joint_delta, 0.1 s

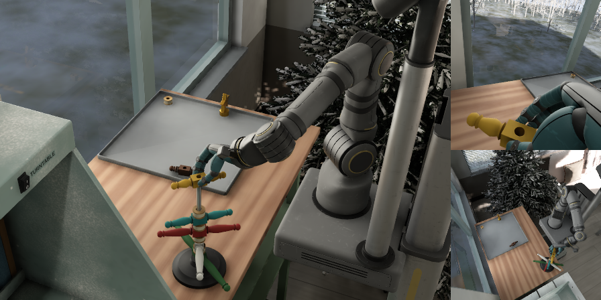R joints -43 -5 28 114 130 -71 -32, 318 299 278, 43 37 -82, 66 -75 1, 16, tips 13 26 103, 17 54 105, 3 55 105. Torso joints 570. Base. Camera -125 1257 1149, 30 -74 -60, -92 -39 2

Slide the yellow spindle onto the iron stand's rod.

R499516505532480522544484t502516494i500488496m500495498
